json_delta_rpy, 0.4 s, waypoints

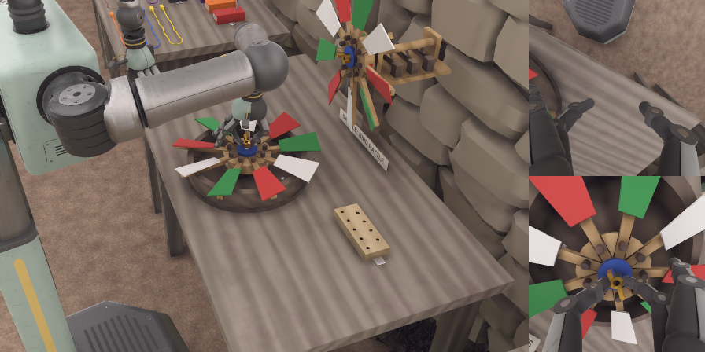R 525 -10 109, -6 6 -100, -85 53 8, 14, tips 0 -17 143, 23 79 145, 0 14 146, -23 87 141. L 362 322 142, 1 -6 -100, -24 97 -6, 65, tips 0 42 145, 23 -103 129, 0 -41 146, -23 -102 129. Base. Camera -103 -1148 1049, 40 66 -63, 86 -51 1

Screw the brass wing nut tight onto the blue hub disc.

{"right": {"position": {"x": -0.5, "y": 0.0, "z": -1.4}, "rotation": {"roll": 0.1, "pitch": 0.2, "yaw": -50.3}, "grip": 0.00, "thumb": {"thumb_x": 0.0, "thumb_y": 22.0, "thumb_z": -10.1}, "index": {"index_x": 0.0, "index_y": 0.3, "index_z": 0.0}, "middle": {"middle_x": 0.0, "middle_y": -33.5, "middle_z": -19.4}, "ring": {"ring_x": 0.0, "ring_y": 1.4, "ring_z": -1.0}}, "left": {"position": {"x": 0.3, "y": -0.1, "z": 0.0}, "rotation": {"roll": 0.1, "pitch": 0.0, "yaw": 0.0}, "thumb": {"thumb_x": 0.0, "thumb_y": -0.4, "thumb_z": 0.0}, "index": {"index_x": 0.0, "index_y": 0.1, "index_z": 0.1}, "middle": {"middle_x": 0.0, "middle_y": -0.3, "middle_z": 0.0}, "ring": {"ring_x": 0.0, "ring_y": 0.3, "ring_z": 0.5}}, "base": {"forward": -0.1, "left": 0.0, "turn_left": 0.0}}
